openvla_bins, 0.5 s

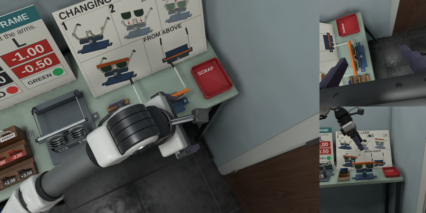R 51 39 643, 41 2 91, 41 89 -20, 110. Camera 880, 1 -31 -95

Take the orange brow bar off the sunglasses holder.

116 96 167 108 120 128 255
